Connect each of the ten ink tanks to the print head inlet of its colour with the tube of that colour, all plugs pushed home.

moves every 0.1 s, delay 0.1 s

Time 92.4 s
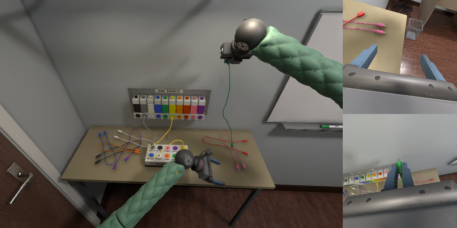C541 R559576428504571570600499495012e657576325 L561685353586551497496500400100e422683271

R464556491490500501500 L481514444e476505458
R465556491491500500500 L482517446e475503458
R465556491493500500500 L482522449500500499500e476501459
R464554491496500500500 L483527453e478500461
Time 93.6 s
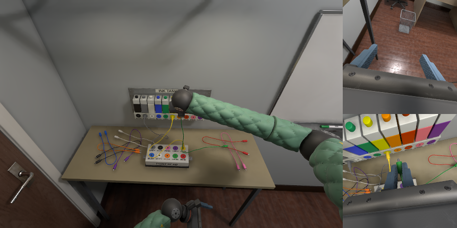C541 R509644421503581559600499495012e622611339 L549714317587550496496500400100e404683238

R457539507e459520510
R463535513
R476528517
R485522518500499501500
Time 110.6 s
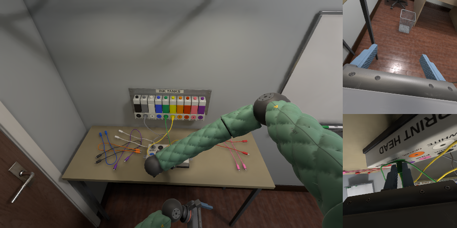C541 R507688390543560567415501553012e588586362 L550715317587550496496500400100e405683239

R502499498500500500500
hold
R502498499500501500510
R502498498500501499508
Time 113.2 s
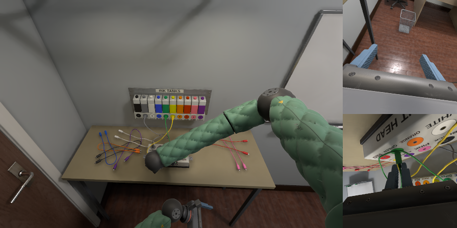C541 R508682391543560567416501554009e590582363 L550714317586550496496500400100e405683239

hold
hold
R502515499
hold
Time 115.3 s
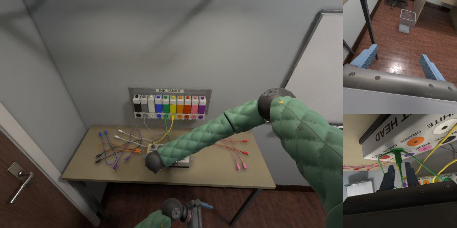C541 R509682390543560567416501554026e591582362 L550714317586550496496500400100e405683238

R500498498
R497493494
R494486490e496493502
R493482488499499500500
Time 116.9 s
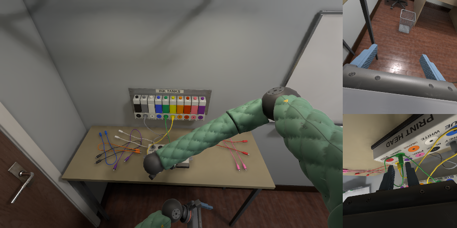C541 R504680383533571562411501546026e595580362 L550715317587550496496500400100e405683239

R508510516495499503500
R507512512496500502500
R504512508497500502500
R502510504e500505499
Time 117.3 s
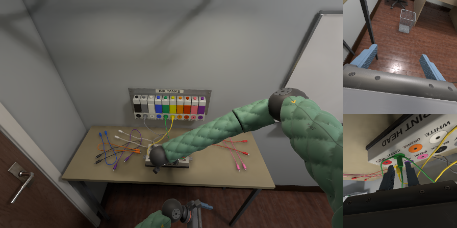C541 R506684388531575558411500546026e598580360 L550715317586550496496500400100e405683238

R502508501e498503500
R501506500
R500503500
hold
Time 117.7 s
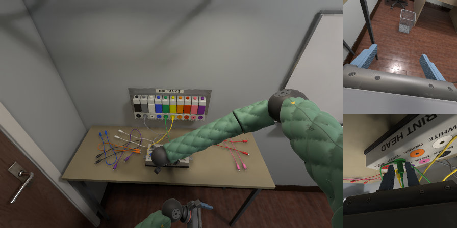C541 R507688389530576558411500546026e598582360 L550715317586550496496500400100e405683238

hold
R500499499500500500474
hold
hold
hold
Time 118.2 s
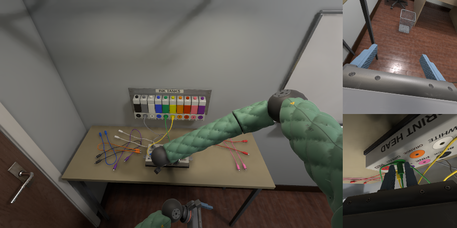C541 R507688389530576558411500546013e598582360 L550715317586550496496500400100e405683238

hold
hold
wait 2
R500498498505500497500
R500497497509500495500
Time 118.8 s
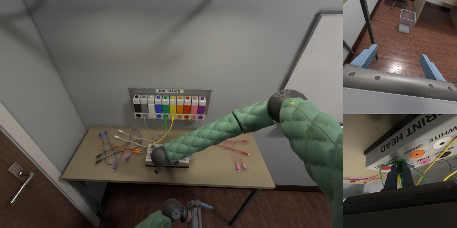C541 R507688389530575558411500546013e597582360 L550715317586550496496500400100e405683238

R499493498507500496500
R500489499504500498500
R500488499
R500491499502500499500
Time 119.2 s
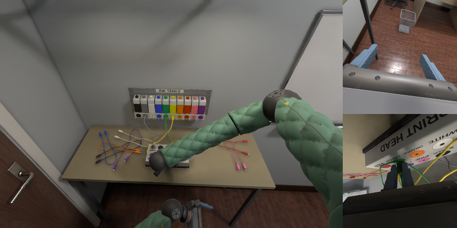C541 R507686389534568565411500546013e595581361 L550715316587550496496500400100e405683238

hold
hold
hold
hold
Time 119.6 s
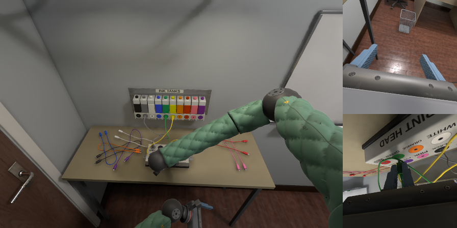C541 R507685389534567565411501546013e594581362 L550715317586550496496500400100e405683239

R501494499499500501500
R501489498498500502500
R501488498
R501491498
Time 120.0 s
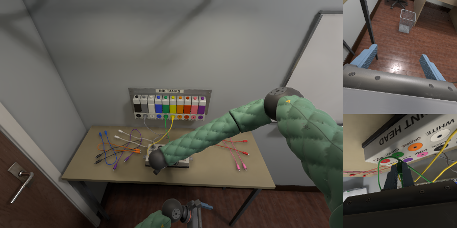C541 R507682389533569564411500546013e596579361 L550715317587550496496500400100e405683238

hold
hold
hold
R502505503499500500500
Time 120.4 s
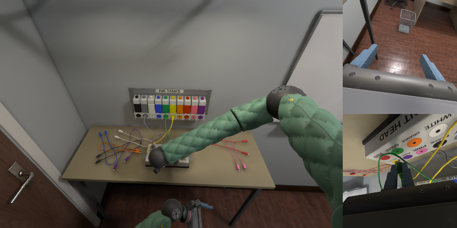C541 R507681389533569564411500546013e596579361 L550715317586550496496500400100e405683238

R504510506498500501500
R503511504498500501500
R501507500
R499503498
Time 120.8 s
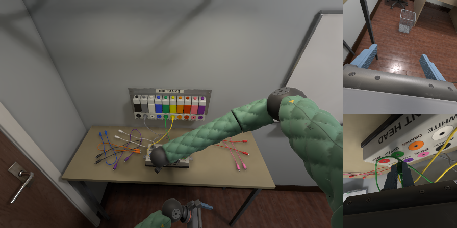C541 R508685391533571562411501546013e597581361 L550715317586550496496500400100e405683238

R498500496
R496499491
R494499488
R495499491
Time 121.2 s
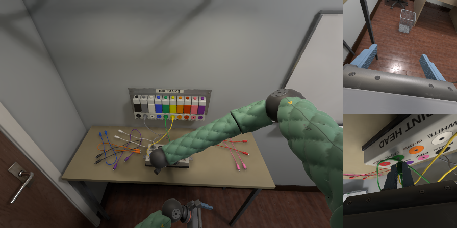C541 R506686388533571562411500546013e596582361 L550715317586550496496500400100e405683238

R498498495
R502498502
R505499507
R505498506
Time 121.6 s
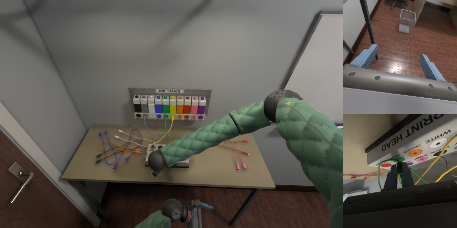C541 R506686388533571562411501546013e596582361 L550715317587550496496500400100e405683238

Re499497501
R501500499
R500504498
R500507499499500500500
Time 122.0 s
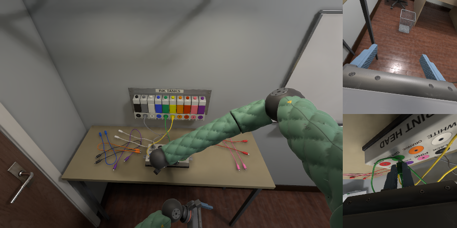C541 R507686389533571562411500546013e596581361 L550714317586550496496500400100e405683238

R500509499
R501508499498500501500
hold
hold
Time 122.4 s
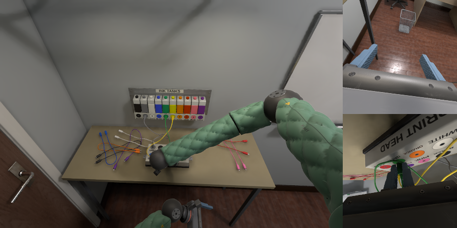C541 R507688390532572562411500546013e596582361 L550715317586550496496500400100e405683239

R501507499
R501508499
R501507499
hold
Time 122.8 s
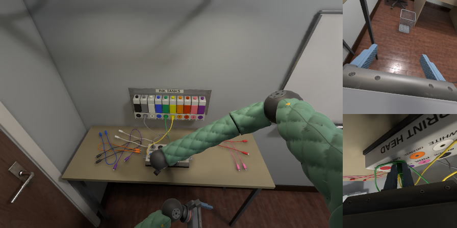C541 R507688390533572562411501546013e595583361 L550715317586550496496500400100e405683239

hold
hold
R501502499500500500500
R501499499501500500500
R501498499
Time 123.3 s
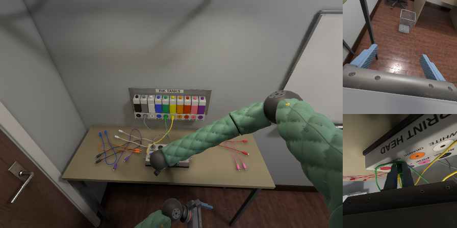C541 R507688390533571562411500546013e595583361 L550715317586550496496500400100e405683239

R501498499500500500513
hold
hold
hold
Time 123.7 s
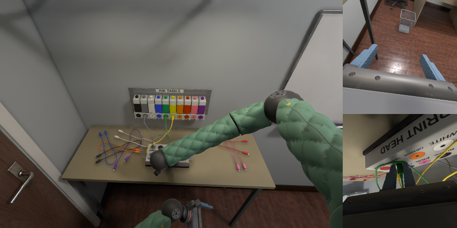C541 R507688389532571562411500546025e596583360 L550714317586550496496500400100e405683238

R500498499
R498492495
R496484491
R498478491500502500500
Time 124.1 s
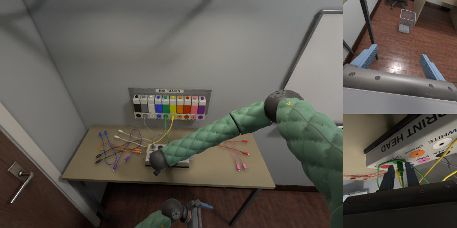C541 R506685387532571562411500546026e596581361 L550714317586550496496500400100e405683238

R501474492499505500500
R507473495497511502500
R513476497495518504500e513496497
R519478499494524505500
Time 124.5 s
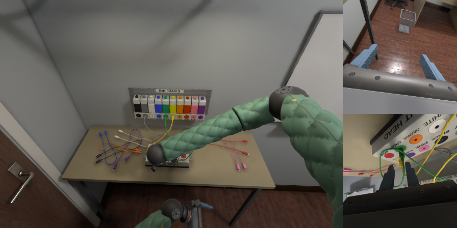C541 R508676386538574556417500556026e598579361 L550714317587550496496500400100e405683238

R521481500494526505500
R522485501494526506500
R524487503495526507500
R525489504496527508500
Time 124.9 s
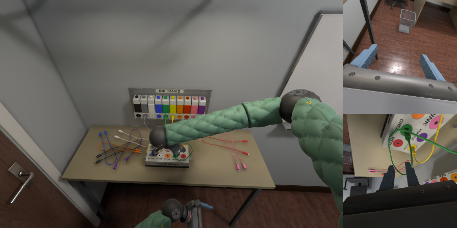C541 R518669386548583530447500585026e609581356 L550715317586550496496500400100e405683238

R524490504496527508500e525508488
R524492505497526508500e524507488
R524493506498526508500
R523494506499526509500
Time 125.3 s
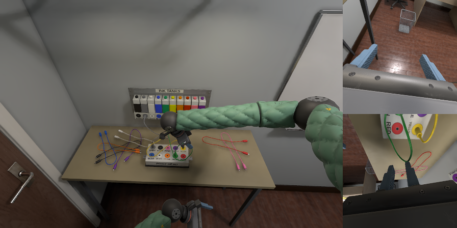C541 R528665389545589507483500599026e620584351 L549714317586550496496500400100e405683238

R523494507500526509500
R523496506501526509500
R523496507502527508500
R522498508502526508500e521507484
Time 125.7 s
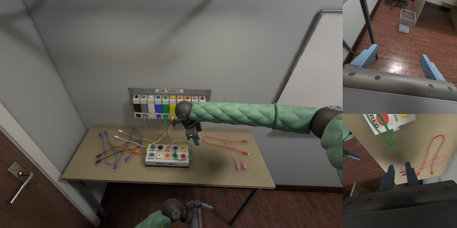C541 R538664392532594493523500597026e632588343 L549714317586550496496500400100e404683238

R522498509503526508500e522505483
R521499509504526508500
R521499510505526508500
R521499510506525507500
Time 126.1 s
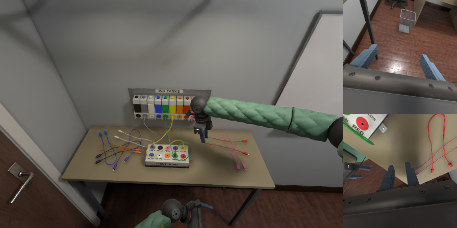C541 R546664396519598488554500584026e640590337 L549715317586550496496500400100e404683238

R522501510506525506500
R522501511507526506500
R522501512507526505500e517504483
R522502512508525504500e516503484
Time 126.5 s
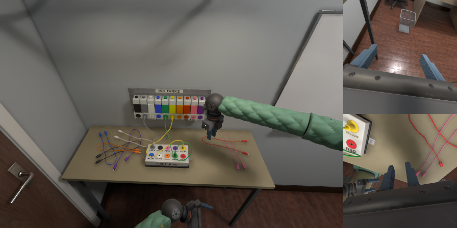C541 R557665402504600494584500554026e651593326 L549715317586550496496500400100e404683238

R523503512509526504500e515504483
R522503511509526503500
R523502512509526502500
R524505512509526502500
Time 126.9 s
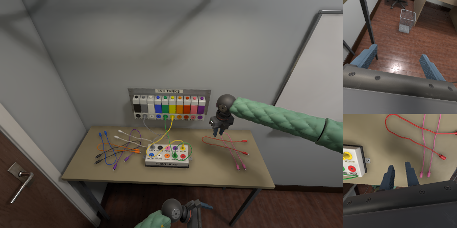C541 R567667407500600506598499518026e658594318 L549715317586550496496500400100e404683239

R524505512509526501500
R524505511509525499500
R524506512509526498500e504505493
R524506512509526498500e502505495
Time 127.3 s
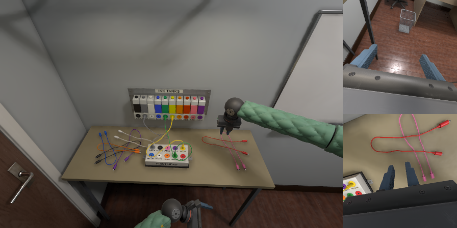C541 R578670413504598518598499479026e661596313 L549715317586550496496500400100e404683239

R525507511509526497500e500507496
R525508510509526496500e497508499
R524508510508526495500
R525510509507526494500
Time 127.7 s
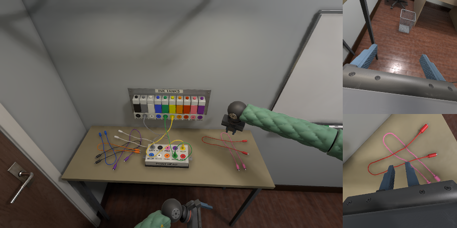C541 R589674418518595526582500443026e661599311 L549715317586550496496500400100e404683239

R524510508507525494500
R524511507507526493500
R523511507506526493500e485511511
R522514506505526492500e483512513
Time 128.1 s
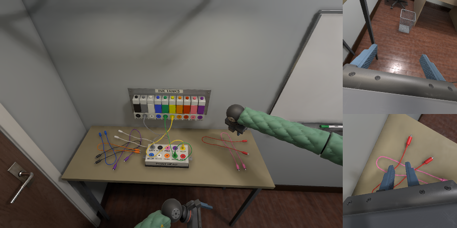C541 R599680422536590524555500417026e658604313 L549715317586550496496500400100e404683239

R522514505504525492500e481513514
R518515503503524492500e479515514
R516512502503521492500e479513514
R511512501502518493500
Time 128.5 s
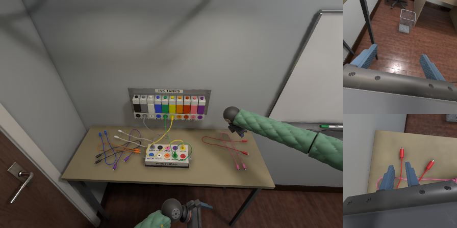C541 R607685424551585514527500404026e653607316 L549715317586550496496500400100e404683238

R508509499501514495500
R505507499501510496500
R503504498500506498500
R500501498500503499500
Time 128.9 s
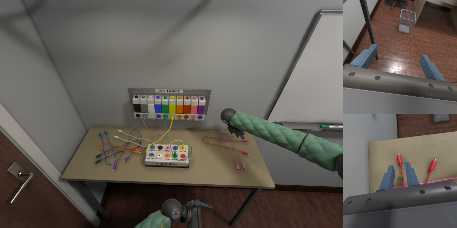C541 R611690424559581504507500400026e647612320 L549715317586550496496500400100e404683238

hold
hold
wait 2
R498498500
hold
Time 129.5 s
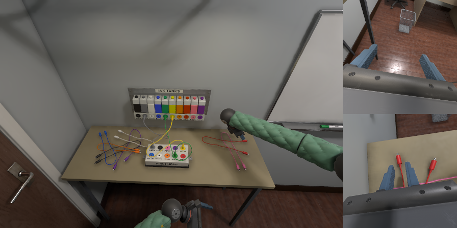C541 R611690424559581504506500400026e646612320 L549715317586550496496500400100e404683238

R498497499
hold
hold
hold
R504502500
